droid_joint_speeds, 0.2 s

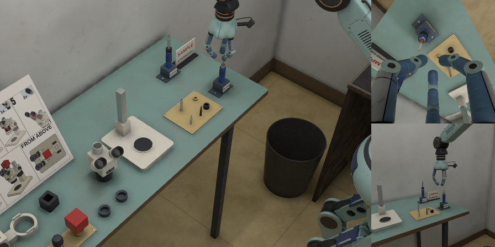R joints 8 37 73 2 62 -104, 584 -81 984, 0 1 -100, -10 99 0, 22, tips 0 -19 146, 16 10 146, -17 9 147. Torso joints 278. Camera 82 1291 2156, 28 -63 -72, -90 -44 3

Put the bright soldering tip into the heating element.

[-0.35, 0.06, 0.10, -0.04, -0.18, 0.06, 0.84, 0.000, 0.000, 0.000, 0.000, 0.000, 0.000, 0.000, 0.000, 0.000, 0.000]
